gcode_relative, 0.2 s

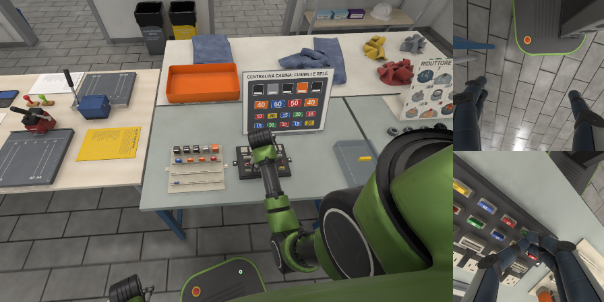R 476 -309 861, -5 16 -99, -47 87 16, 0, tips 0 -7 145, 12 5 146, -12 4 146. L 129 253 720, 4 2 -100, -99 11 -4, 126, tips 0 75 145, 12 -74 147, -12 -74 147. Base. Head -21 56. Camera 98 -25 1655, 52 -20 -83, -35 -94 0

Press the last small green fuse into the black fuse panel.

T1 G91 G1 X-0.2 Y0.2 Z-3.5
T1 M100 (thumb) 0.0 17.9 -11.6
T1 M100 (index) 0.0 -14.8 -7.6
T1 M100 (middle) 0.0 -14.8 -8.4
